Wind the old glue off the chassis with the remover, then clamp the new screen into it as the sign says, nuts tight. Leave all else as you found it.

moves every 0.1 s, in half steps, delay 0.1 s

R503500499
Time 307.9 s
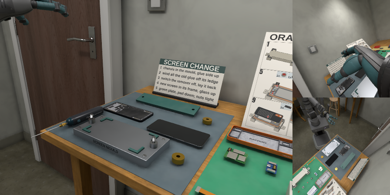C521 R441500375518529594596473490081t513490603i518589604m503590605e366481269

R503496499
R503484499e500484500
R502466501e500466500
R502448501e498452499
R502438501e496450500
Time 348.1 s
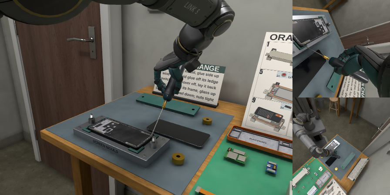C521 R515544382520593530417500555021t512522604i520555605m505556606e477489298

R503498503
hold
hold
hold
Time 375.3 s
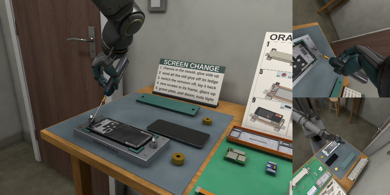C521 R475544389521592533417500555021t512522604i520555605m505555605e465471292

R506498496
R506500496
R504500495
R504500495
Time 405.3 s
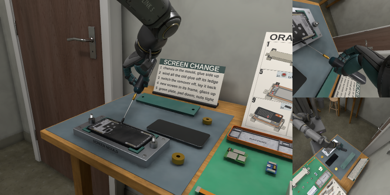C521 R495544396525589538417500555021t512521604i520554605m505555606e472482298

hold
hold
hold
hold
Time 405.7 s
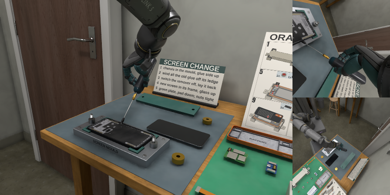C521 R495544396526589538417500555021t512521604i520554605m505555606e472482298

R500498500
R497498501
hold
R496498500
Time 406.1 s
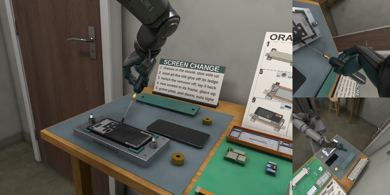C521 R495544396526589538417500555021t512521604i520554605m505555606e472482298

R496498500
R495498502
hold
R497498503
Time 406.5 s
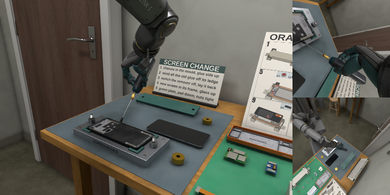C521 R494544397526589538417500555021t512521604i520554605m505555606e472481298

R497498501
R497498503
R496498500
R496498500502500501500
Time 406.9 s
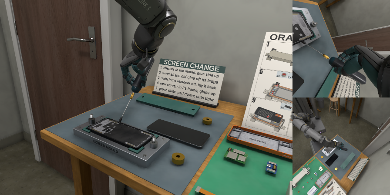C521 R493543397526589538417500555021t512521604i520554605m505555606e472481299

R496500500
R497500503
R497500503
R497498503
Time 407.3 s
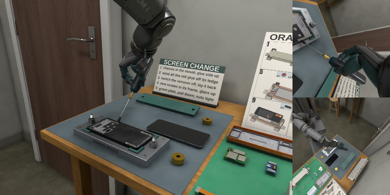C521 R492544398525589539417500555021t512521604i520554605m505555606e472481298

R497498501
R497498501
R495498502
hold
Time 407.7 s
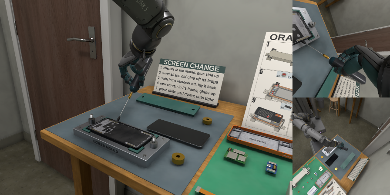C521 R492544398525589539417500555021t512521604i520554605m505555606e472481299

R495498502
hold
R497498503
R497498503
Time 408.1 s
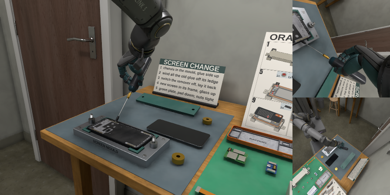C521 R491544399525589539417500555021t512521604i520554605m505555606e471481299

R495498502
hold
R496498500
R497498501
